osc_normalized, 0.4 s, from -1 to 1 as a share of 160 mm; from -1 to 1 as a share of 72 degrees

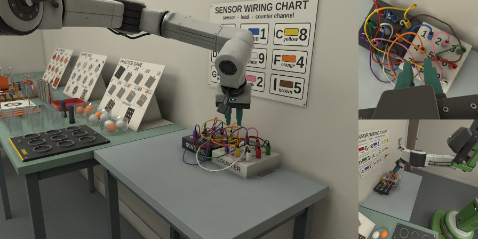R 905 6 152, 39 36 -85, 68 -73 0, 21. Base. Camera 288 -680 418, 50 82 -28, 85 -52 0

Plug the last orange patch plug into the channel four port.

[-0.020, -0.001, 0.041, -0.001, 0.002, -0.017, 0.56, 0.000, 0.000, 0.000]
